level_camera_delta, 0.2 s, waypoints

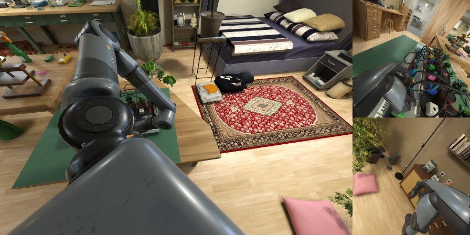R 480 323 -55, -1 100 -1, 58 0 -82, 28, tips 17 16 108, 27 77 109, 6 44 75, -13 40 67. L -215 553 379, -42 54 73, 76 -24 61, 0, tips 17 -35 107, 25 -56 108, 6 -44 65, -13 -41 57. Base. Head 43 54. Camera 621, 0 81 58, 100 0 0

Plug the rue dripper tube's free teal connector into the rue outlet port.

R500500500500500500501t500500500i500500500m500500500r500500500 L501501498t503489495i499510494m500499499r500500500 B500500500
